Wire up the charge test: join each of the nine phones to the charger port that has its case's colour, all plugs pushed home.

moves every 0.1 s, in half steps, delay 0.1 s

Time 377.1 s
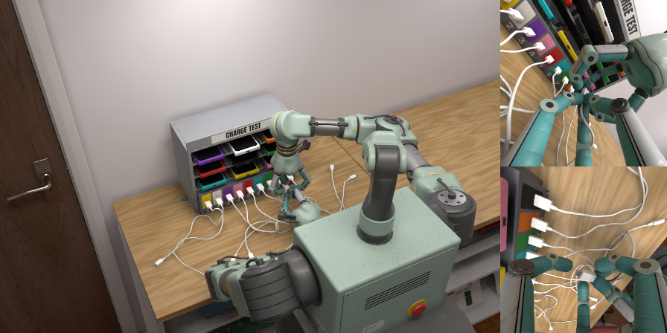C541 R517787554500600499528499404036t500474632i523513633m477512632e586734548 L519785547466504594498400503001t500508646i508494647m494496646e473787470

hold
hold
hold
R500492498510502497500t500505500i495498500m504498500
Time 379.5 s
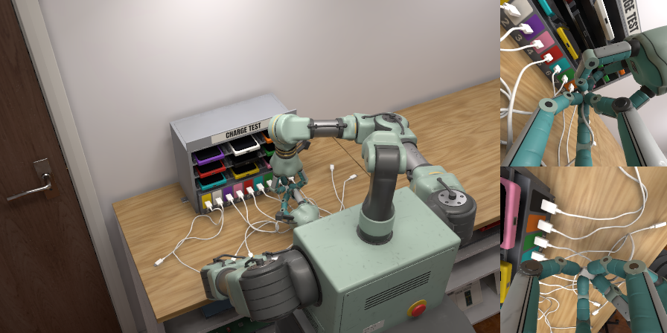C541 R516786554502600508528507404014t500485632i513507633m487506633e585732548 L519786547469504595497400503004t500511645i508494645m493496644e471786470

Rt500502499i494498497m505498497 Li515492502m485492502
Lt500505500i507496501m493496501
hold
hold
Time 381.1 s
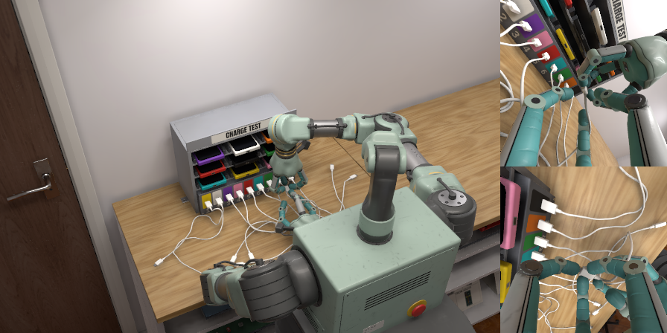C541 R516786554502600508528507404014t500485632i513506633m487506633e585732548 L520787542471489595494401487037t500527646i522487646m477487647e470788467

hold
hold
hold
L497496504493500503500t500496500i497502500m504502500
L494494511489498507500i496503500m505503500
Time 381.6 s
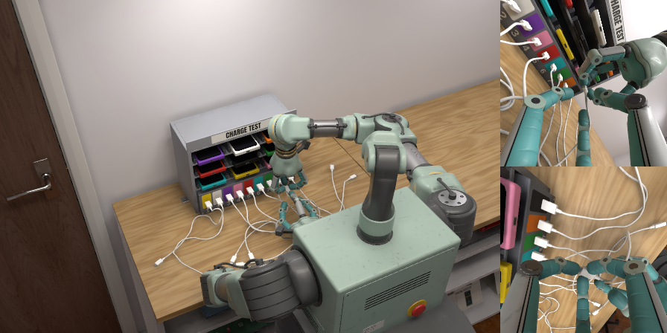C541 R516786554502600508528507404014t500485632i513506633m487506633e585732548 L520788542472487595494401485037t500526646i522487646m477487647e470788467

L491490523485498508500t500496500
L487492533487498508500t500496500i496503500m505503500
L489492535491500505500t500496500i496502500m505503500
L490494531t500496500i496502500m505503500
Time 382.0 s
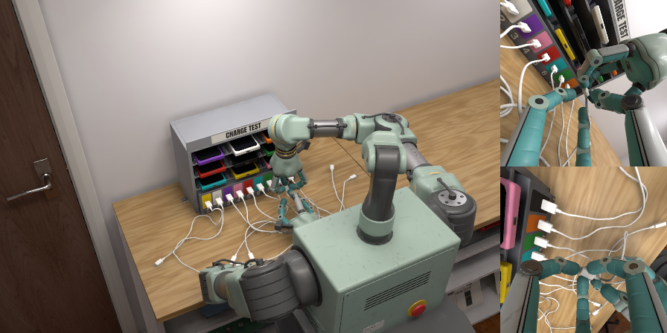C541 R516786554502600508528507404014t500485632i513506633m487506633e585732548 L519787545471493596497400491027t500522646i519489647m482489647e469787468

L493496521t500496500i496502500m505503500
L496496514t500496500i496502500m505503500
L497496508t500496500i496503500m505503500
Lt500496500i496503500m505503499
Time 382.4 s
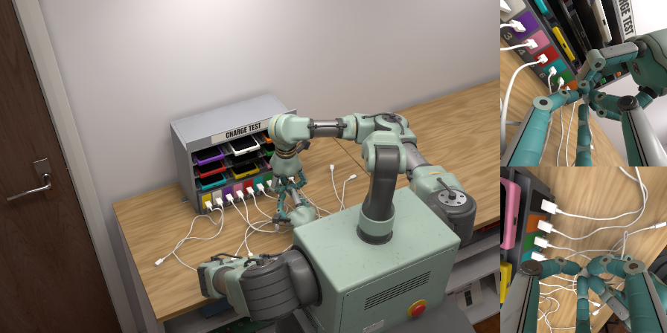C541 R516786554502600508528507404014t500485632i513506633m487506633e585732548 L517787549472494596498400493016t500517646i514492647m488493647e468784471

Lt500501500i495503500m505503499
Lt500501500i495502500m501501500
R501496496t500502498i495498497m506500497 Li497501500
Lt500485493i483510488m518511488
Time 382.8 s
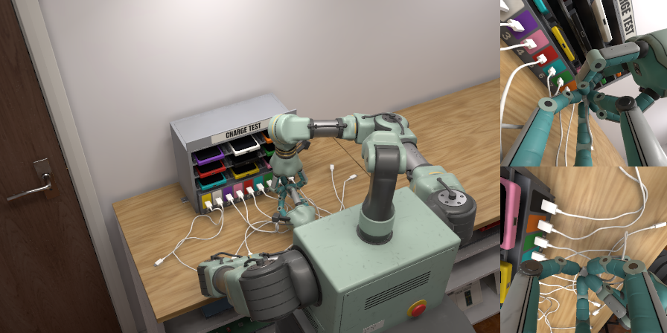C541 R516786554502600508528507404014t500485632i513506633m487506633e585732548 L517787550472494596498400493010t500516647i510494647m491495647e468784471

Lt500471482i468519470m533519470
Lt500463472i461523454m540523453
Lt500464473i464522457m538523455
Li464522458m537523456
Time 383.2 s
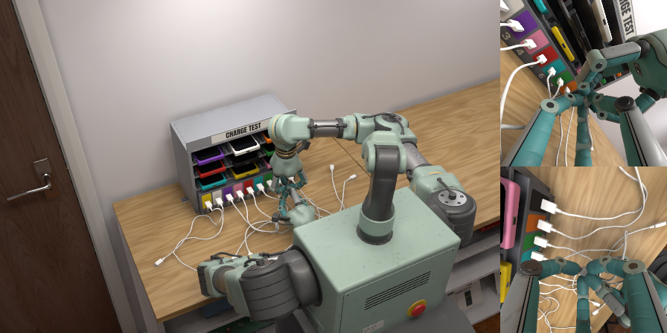C541 R516786554502600508528507404014t500485632i513506633m487506633e585732548 L517787550472494596498400493002t500513645i505496644m495496645e468784471

Lt500466474
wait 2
R502488502t500501499i497499498m503499498
R503478507t500500501i499500500m501500500
R518464517t500498500i501501500m499501500
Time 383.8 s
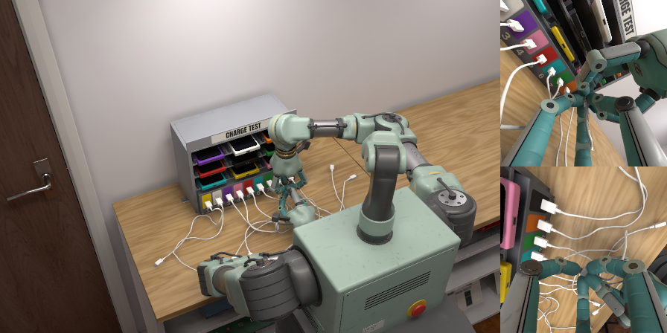C541 R516786554502600508528507404014t500485631i513506633m487507633e585732548 L517786550472494596498400493002t500513645i505495644m495495645e468784471

R531456525500502500500t500496500i503502500m498501499
R535458523498506500500t500494500i506503500m496503499
R522462513496514501500t500488500i511507500m492506497 L497498495
R481466491493526503500t500487501i513508500m492508495 L485502494496498499500m537523457
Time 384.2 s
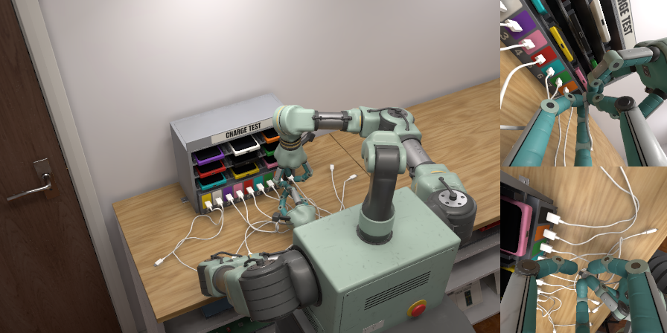C541 R520780558502600507526506404027t500481632i516508633m475511637e588728549 L518786550472493596498400492001t500513645i505496644m495496645e468784471

R434468468491536505500i510507500m496506493 L467506489e473492492
R396470449491540505500t500494501m500504492 L438508483492494499500i465521459e450488483
R387482443492542503500t500498500m501500499 L406496476494492499500
R402488450493534503500t500499500 L383494471490490499500
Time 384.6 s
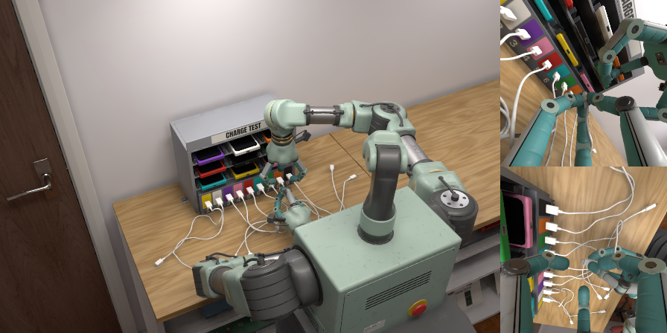C541 R509776553501600502505502400050t500468633i528515633m470518630e578722547 L510787548469496595498400496001t500513645i505496644m495496645e462783469

R427490461495526503500m502498502 L369494469490488499500
R459492476 L363492468488488498500
R482494487498508502500m501499501 L363492470488488498500e401456445
L370494477490488501500e406450450
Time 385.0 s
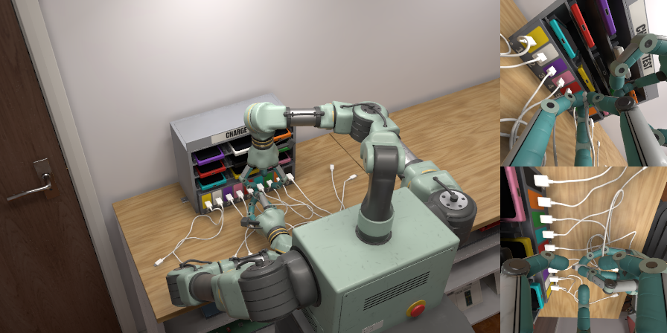C541 R499775548500600500494500400048t500468632i528516633m472516632e570720545 L491787544464502593498400501001t500513645i505496644m495496645e451780462

L379494487492490501500e419448458
L402496506494492499500e441452475
L424496523496494499500
L451496531
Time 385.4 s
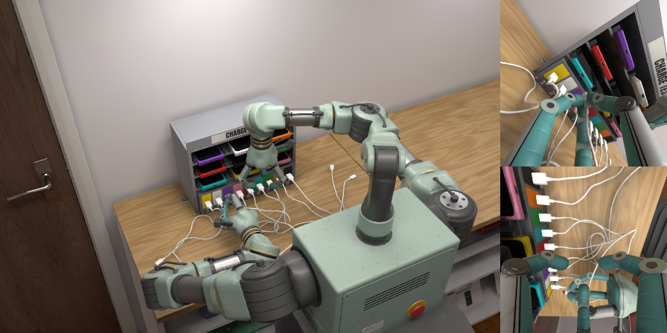C541 R499775548500600500493500400048t500468632i528516633m472516633e569720544 L472786543460506591497400505001t500513645i505496644m495496645e437772455

L471496530498498500500
L487496520
hold
hold
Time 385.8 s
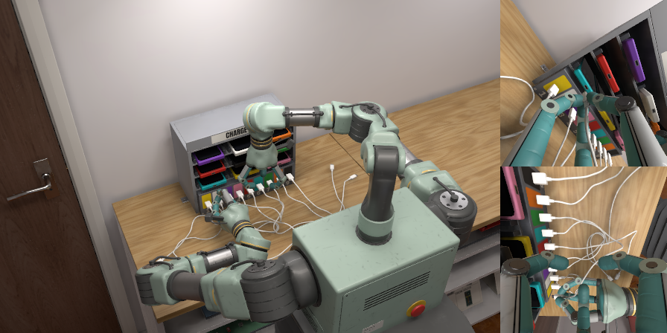C541 R499775548500600500493500400048t500468632i528516633m472516633e569720545 L467786547459507591497400506001t500513645i505496644m495496645e435768456

hold
hold
R502498498
hold
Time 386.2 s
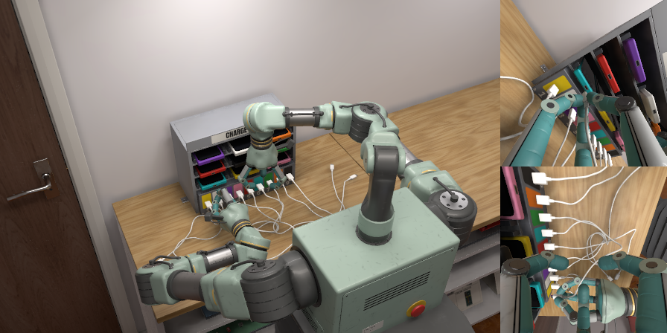C541 R499775548500600500493500400048t500468632i528516633m472516633e569720545 L467786548459507591497400506001t500513645i505496644m495496645e435768456

R504498499 L506498499
R504498499
hold
R504498499
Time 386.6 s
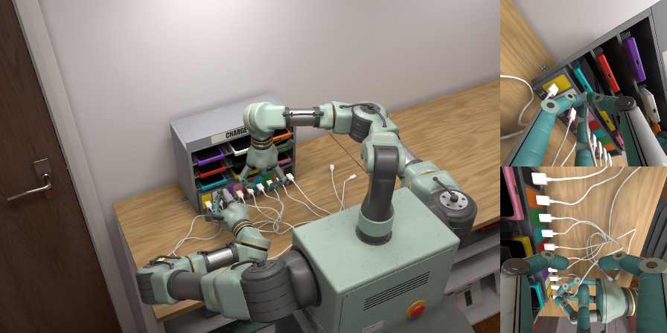C541 R499775548500600500493500400048t500468632i528516633m472516633e569720545 L467786548459507591497400506001t500513645i505496644m495496645e435768456

L502496498
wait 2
L497498508497500506500
L492498517495500507500
L489498523497500508500
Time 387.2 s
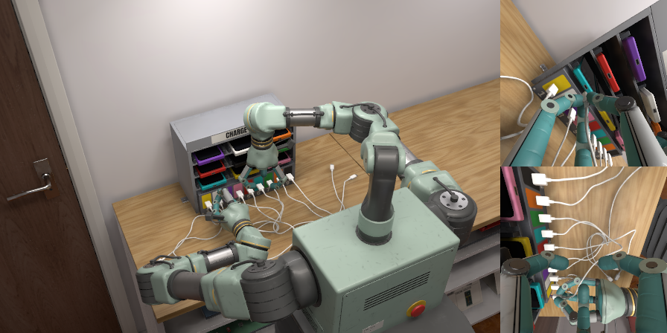C541 R499775548500600500493500400048t500468632i528516633m472516633e569720545 L467786548459507591498400507001t500513645i505496644m495496645e435768456

L491498523
L493498519
L493498517
L493496517
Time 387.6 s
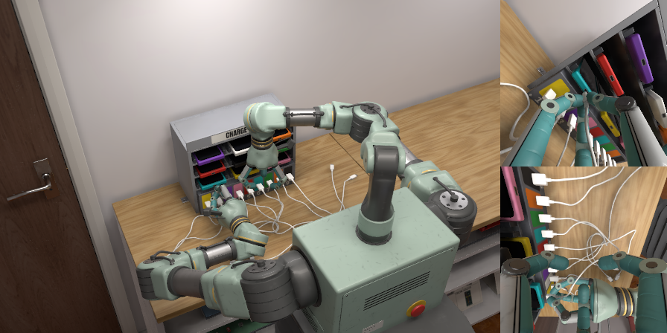C541 R499775548500600499493500400048t500468632i528516633m472516633e569720545 L465787552458507591500400508001t500513645i505496644m495496645e435766458

L493496519
L491496521
L488496525
L486496530t500466475
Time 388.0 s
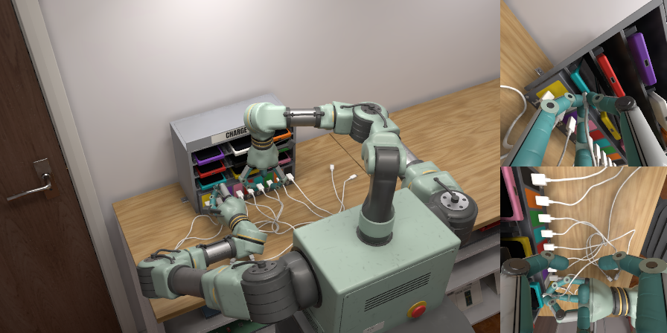C541 R499775547500600500493500400048t500468632i528516633m472516633e569720545 L465787554459507591500400508001t500512644i505495644m495495645e435766459

L483496532
L484496530
L486496524500500502500
L491496519
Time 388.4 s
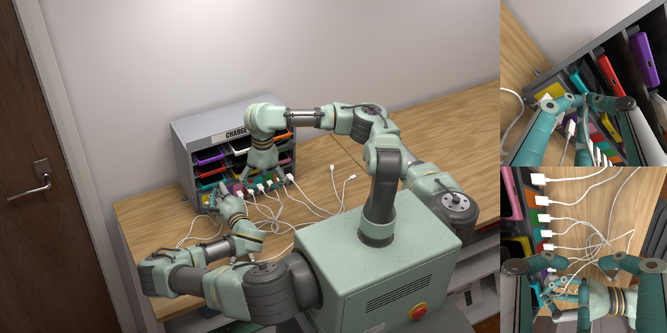C541 R499775547500600500493500400048t500468632i528516633m472516633e569721544 L464787555459507591500400508001t500512644i505495644m495495645e435765460

L494498511504500503500
L497498506506498503500e501498504
L500500502506498503500
L500498502
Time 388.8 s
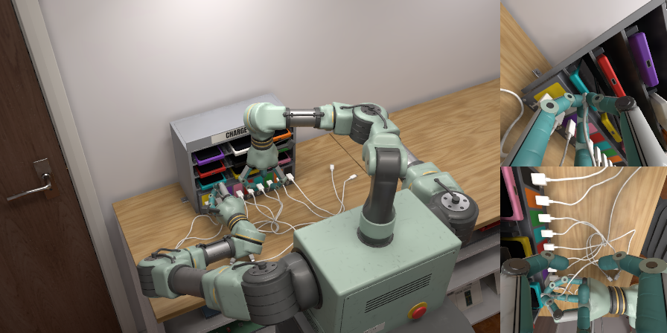C541 R499775548500600500493500400048t500468632i528516633m472516633e569721544 L464787555459505591502400506001t500512644i505495644m495495645e435765460

hold
hold
hold
L499498504
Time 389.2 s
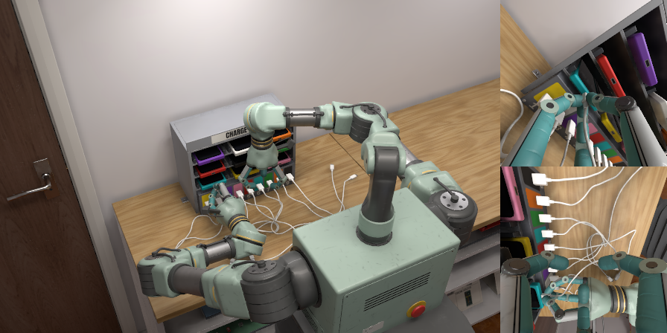C541 R499775548500600500493500400048t500468632i528516633m472516633e569721545 L464787555459504591502400505001t500512644i505495644m495495645e435765460

hold
Rt500503500i496498500m504498500 L499498504502500500500t500468476i466522460m536523458
Rt500510500 L500498502t500484490i480514481m522515479
Ri495498500m504497500 Lt500520503i514494501m488495500
Ri496498500m504497500 L503498496t500546503i546476503m455476503
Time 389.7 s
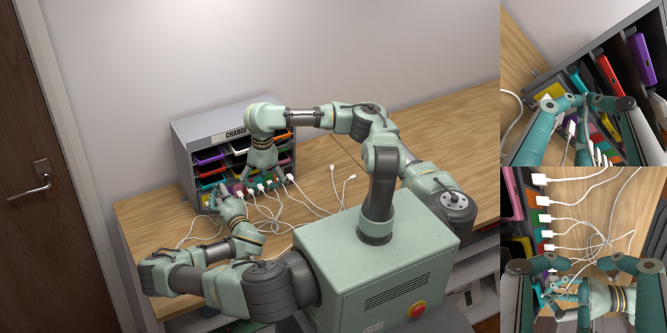C541 R499775548500600500493500400040t500474633i525514633m475514633e569721545 L464787555459503591502400504002t500513644i505495644m495495645e435765460

Ri496498500m504497500 L506496487t500548502i548474503m453474503
Rt500498500i498499500m502499500 L517496466498500500500t500537499i539478501m458477501
R503498496500498500500t500500499i497498498m503499498 L526496445494500497500t500515498m480489497
R502502488500490500500t500501500i498499500m502499500 L535498424485500492500t500504500i507496499
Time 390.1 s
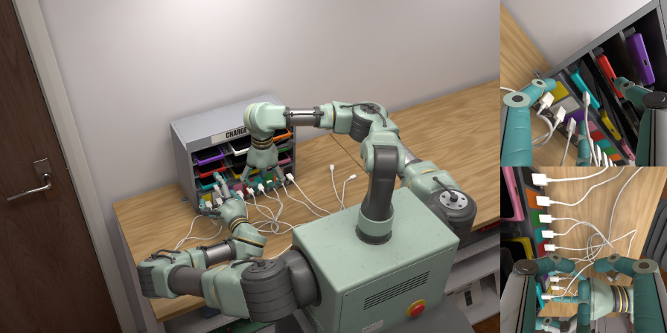C541 R499775548500600499493499400032t500477632i521512633m479512633e569720545 L465787553459504591502400505103t500562647i550471647m450471648e435766459

R503510476500478500500t500500499i498499499m503499499 L542498407478500485500m498499499
R504524456500458500500t500502499i496497498m505497498 L537496394472506482500e477508450
R505538438500438500500t500499500i499500500m501500500 L526490389474516482500
R505550420500420500500t500502500i497498499m502499499e495570493 L502482387484532488500
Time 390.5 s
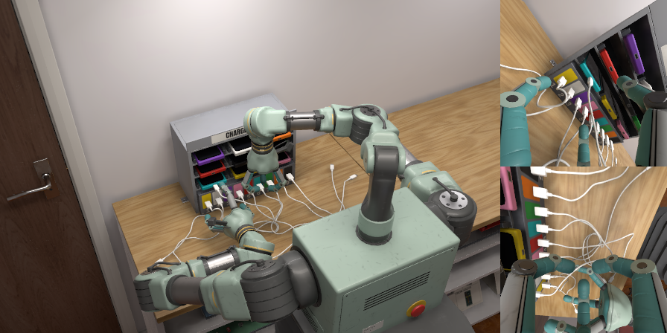C541 R499777544500600499507499400026t500478631i518510631m483510631e569722545 L471787538461517590495402516110t500563647i554469647m446469646e434770452

R505556410500408502500t500500501i501501502m498501502 L480476388497546492500
R504558404500402502500 L461470391511554495500
R504558404500402500500 L455466392520558499500
R503556408500406500500 L456466401526556502500
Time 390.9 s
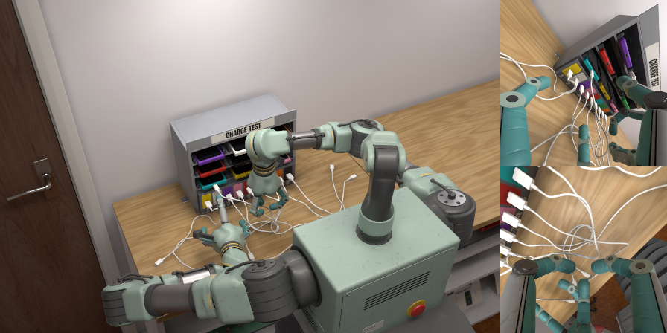C541 R500788529500600499559499419027t500478632i518511632m482511633e568736543 L467783520487518597495402518110t500563647i554469647m446469646e416754429

R505554412500410500500 L461468407528554504500
R506552414500414500500 L467476421525546506500
R508552418500416500500e482576469 L477484436521536505500
R507546426500424500500 L486492456514526504500
